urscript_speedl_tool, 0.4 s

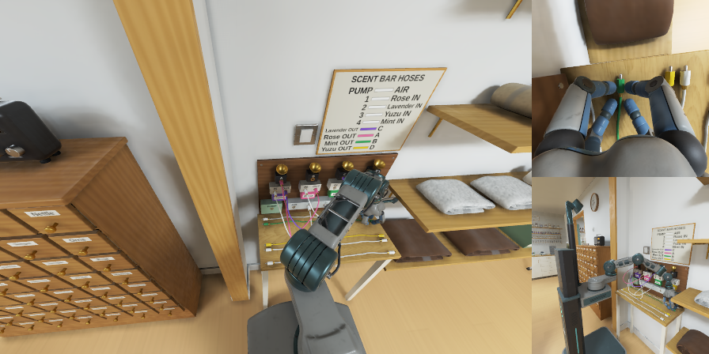R 538 788 564, 24 97 1, -71 18 -68, 25, tips 0 -23 158, 23 0 158, 0 22 157, -22 0 157. Base. Camera 809, 0 66 75, 100 0 0

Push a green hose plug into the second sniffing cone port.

speedl(in_tool([0.000, 0.000, 0.000, 0.00, 0.00, 0.00]), a=5)
rq_move(239)
set_thumb([0.000, 0.020, -0.001])
set_index([-0.019, 0.000, -0.001])
set_middle([0.000, -0.017, -0.001])
set_ring([0.018, 0.000, -0.001])
set_base([0.000, 0.000, 0.000])
